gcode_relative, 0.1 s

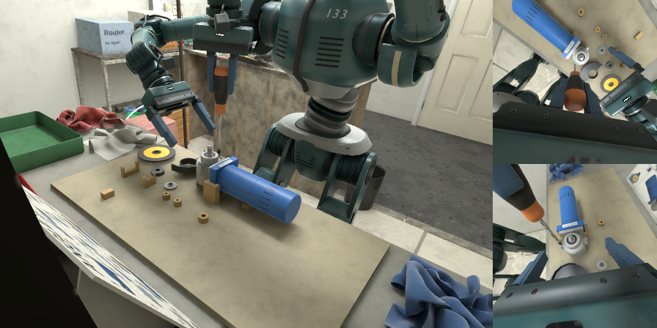R 396 -108 136, -1 77 -64, 100 2 0, 110. L 355 -60 245, 0 0 -100, 45 -89 0, 29. Base. Camera 875 406 438, -71 -52 -47, -62 78 7

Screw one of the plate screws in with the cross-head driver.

T2 G91 G1 X0.0 Y0.0 Z0.0 A0.0 B0.0 C-11.4 S0.0
